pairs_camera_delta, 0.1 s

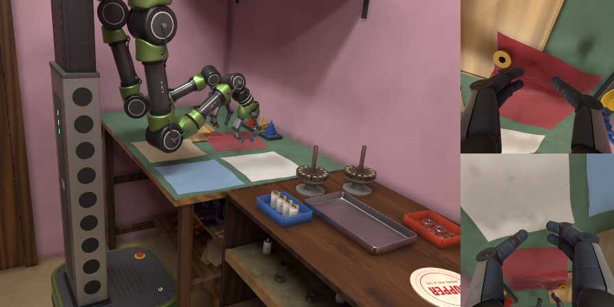R 64 -61 1776, -6 94 35, -95 6 -32, 30, tips 0 -24 145, 12 23 146, -12 23 147. L -42 -141 2049, -5 93 35, 76 -19 62, 43, tips 0 31 146, 12 -29 146, -12 -30 147. Base. Camera 1445, 6 -94 -35

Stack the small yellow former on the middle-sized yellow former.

R: position x=+0 y=+0 z=+0 grip=-1 thumb thumb_x=+0 thumb_y=+0 thumb_z=+0 index index_x=+0 index_y=+0 index_z=+0 middle middle_x=+0 middle_y=+0 middle_z=+0 | L: position x=-32 y=+1 z=-15 rotation rx=-0.5 ry=+1.9 rz=+1.2 grip=-1 thumb thumb_x=+0 thumb_y=+0 thumb_z=+0 index index_x=+0 index_y=+0 index_z=+0 middle middle_x=+0 middle_y=+0 middle_z=+0 | base forward=+0 left=+0 turn_left=+0.0
